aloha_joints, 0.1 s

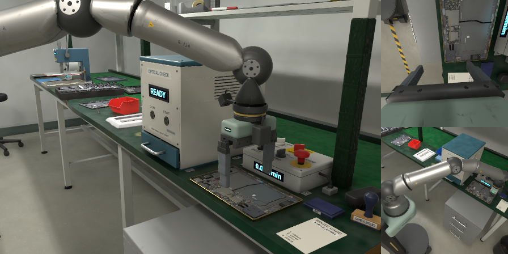R joints 33 68 -17 46 17 68 43, 589 -453 852, 0 0 -100, 100 0 0, 110. Torso joints 520. Base. Camera 129 -921 1138, 54 80 -27, 83 -56 0
[0.578, 1.190, -0.302, 0.800, 0.305, 1.181, 0.755, 1.00, 0.520, 0.000, 0.000, 0.000]

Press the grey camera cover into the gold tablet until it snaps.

[0.579, 1.187, -0.303, 0.799, 0.304, 1.186, 0.755, 1.00, 0.520, 0.000, 0.000, 0.000]
